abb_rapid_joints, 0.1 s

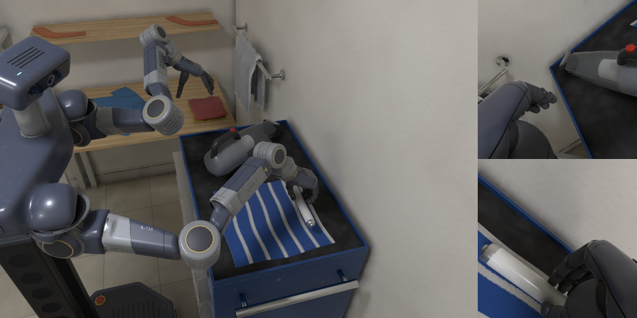R joints 16 86 -72 54 55 -70 35, 707 -98 1020, 2 0 -100, 100 5 2, 19, tips 17 28 124, 21 62 126, 4 62 125, -12 60 122, -28 58 110. L joints -25 108 60 98 -76 -107 -70, 462 333 1178, 0 0 -100, -100 1 0, 96, tips 15 12 123, 21 -106 124, 4 -106 125, -13 -107 122, -28 -104 102. Torso joints 564. Base. Camera 324 -809 1826, 20 74 -64, 97 -25 0
T_ROB_R: MoveAbsJ [15.5,86.3,-72.1,54.1,54.8,-70.2,35.2], vmax, fine, tool0;
T_ROB_R: g_MoveTo 18.7;
T_ROB_R: Set_thumb [16.7,28.3,124.2];
T_ROB_R: Set_index [21.2,62.3,125.9];
T_ROB_R: Set_middle [3.7,61.7,125.0];
T_ROB_R: Set_ring [-12.3,59.6,121.9];
T_ROB_R: Set_little [-27.9,58.4,109.6];
T_ROB_L: MoveAbsJ [-24.7,108.1,60.2,98.5,-75.8,-106.7,-70.3], vmax, fine, tool0;
T_ROB_L: g_MoveTo 96.0;
T_ROB_L: Set_thumb [15.1,12.0,123.1];
T_ROB_L: Set_index [21.1,-105.7,124.2];
T_ROB_L: Set_middle [4.0,-106.2,125.3];
T_ROB_L: Set_ring [-12.5,-106.9,121.5];
T_ROB_L: Set_little [-28.1,-104.4,102.2];
Set_torso [564.1];
Set_base [0.0,0.0,0.0];

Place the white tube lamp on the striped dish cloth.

T_ROB_R: MoveAbsJ [20.1,85.0,-73.4,63.6,54.6,-73.4,39.5], vmax, fine, tool0;
T_ROB_R: g_MoveTo 3.9;
T_ROB_R: Set_thumb [17.3,49.2,117.6];
T_ROB_R: Set_index [20.2,49.4,121.6];
T_ROB_R: Set_middle [4.0,57.7,123.9];
T_ROB_R: Set_ring [-12.6,55.1,120.5];
T_ROB_R: Set_little [-27.7,58.9,109.6];
T_ROB_L: MoveAbsJ [-24.7,108.1,60.2,98.4,-75.8,-106.7,-70.3], vmax, fine, tool0;
